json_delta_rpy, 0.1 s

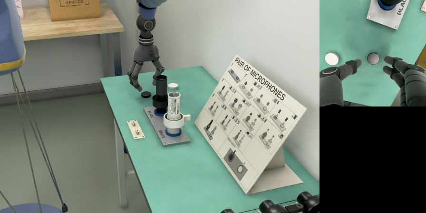R 641 6 862, -1 0 -100, -99 -16 1, 59, tips 0 -42 176, 15 40 178, -15 40 178. Base. Camera 138 -1417 1576, 32 82 -48, 93 -37 0

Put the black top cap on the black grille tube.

{"arm": {"position": {"x": 0.0, "y": 0.3, "z": -3.4}}}
